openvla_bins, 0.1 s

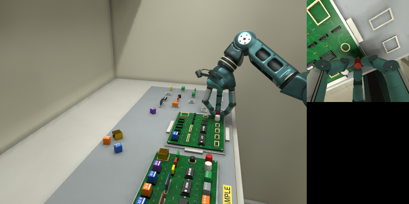R 226 33 806, 0 92 38, 97 -10 23, 16, tips 0 -16 151, 14 8 151, -14 8 152. Base. Camera 388, 0 -92 -38

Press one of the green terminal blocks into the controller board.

127 123 127 128 128 128 31 128 128 128 129 128 128 128 128 128 128 128 128
